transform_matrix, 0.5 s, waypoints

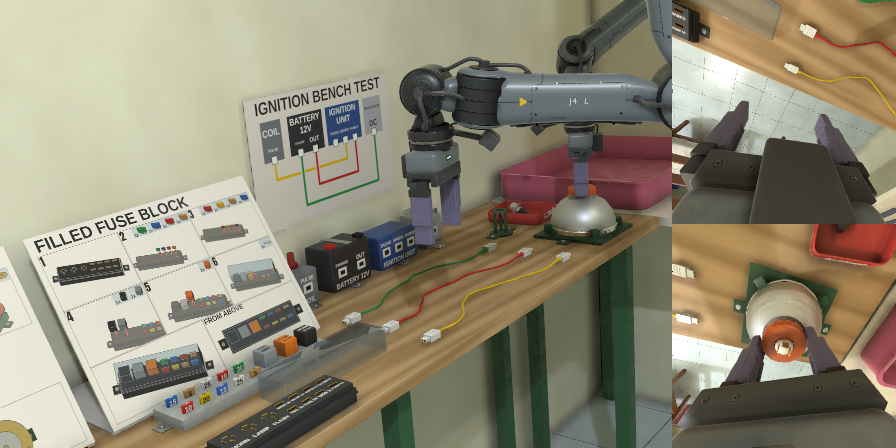R 282 -326 102, 1 0 -100, 24 -97 0, 57. L 337 318 196, 0 0 -100, 0 -100 0, 94. Base. Camera -175 1475 547, 50 -83 -25, -87 -49 -11
right matrix: 0.972 0.236 0.006 0.282 0.236 -0.972 -0.002 -0.326 0.005 0.003 -1.000 0.102; gripper: 0.057
left matrix: 1.000 0.000 0.000 0.337 0.000 -1.000 0.000 0.318 0.000 0.000 -1.000 0.196; gripper: 0.094
base: 0.000 0.000 0.000

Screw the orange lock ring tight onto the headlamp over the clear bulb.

right matrix: 0.680 0.733 0.004 0.281 0.733 -0.680 0.002 -0.325 0.004 0.002 -1.000 0.099; gripper: 0.047
left matrix: 1.000 0.000 -0.001 0.337 0.000 -1.000 0.000 0.318 -0.001 0.000 -1.000 0.196
